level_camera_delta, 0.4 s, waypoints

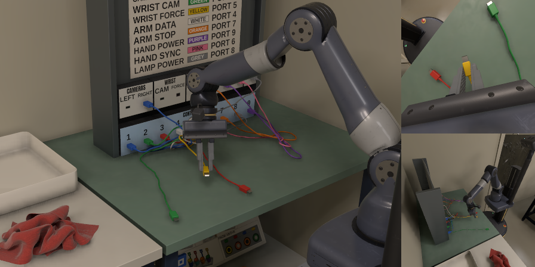R 29 722 1419, 5 92 -38, -99 0 -12, 14. Base. Camera 795, 1 40 91, 100 -2 0

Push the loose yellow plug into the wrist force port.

R491464559499558500486 B500500500
